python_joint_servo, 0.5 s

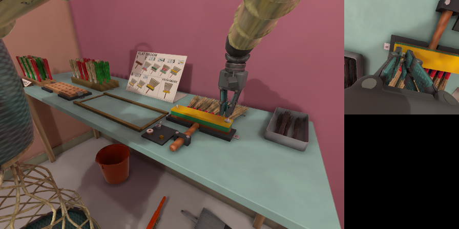R joints 130 61 38 103 -75 -71 -155, 709 -463 105, 0 0 -100, -10 100 0, 12. Torso joints 620. Base. Camera 175 -690 355, 65 62 -45, 70 -72 2
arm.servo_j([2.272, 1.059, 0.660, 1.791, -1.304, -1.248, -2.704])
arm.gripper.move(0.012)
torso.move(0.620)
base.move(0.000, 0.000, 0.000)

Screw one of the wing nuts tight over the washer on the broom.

arm.servo_j([2.223, 1.070, 0.704, 1.761, -1.325, -1.258, -2.899])
arm.gripper.move(0.000)
base.move(0.000, 0.000, -0.001)
